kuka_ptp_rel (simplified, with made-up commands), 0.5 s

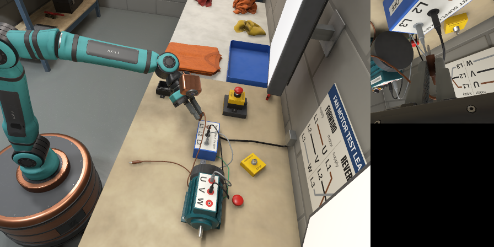R joints -4 7 96 -56 50 84, 856 -85 163, 57 -59 -56, 75 65 8, 10. Camera 744 -739 837, 6 67 -74, 100 -2 6

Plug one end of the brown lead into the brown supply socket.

PTP_REL {A1 -2.07, A2 3.60, A3 2.61, A4 -14.51, A5 -2.07, A6 10.49}
GRIP(0.0)
